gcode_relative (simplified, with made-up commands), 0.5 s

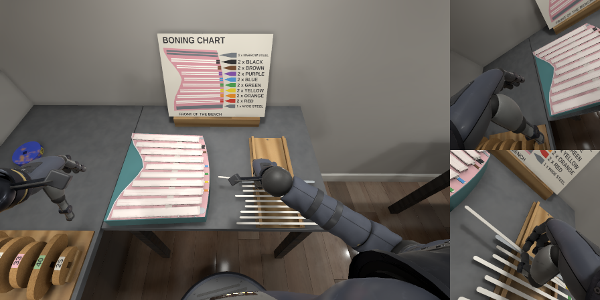R 439 -196 820, 1 1 -100, 98 -21 1, 0, tips 17 37 106, 19 54 108, 6 43 70, -10 41 62, -22 40 56. L 401 269 1033, 0 0 -100, -100 0 0, 96, tips 15 12 123, 21 -106 124, 4 -106 125, -13 -107 122, -28 -104 102. Base. Head -13 53. Camera 122 -15 1468, 58 -13 -80, -22 -98 0

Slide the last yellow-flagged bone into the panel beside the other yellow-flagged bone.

T1 G91 G1 X-3.5 Y12.9 Z-0.6 A0.5 B0.3 C0.0 S0.0
T1 M100 (thumb) 0.0 1.2 -0.7
T1 M100 (index) 0.1 -1.4 0.0
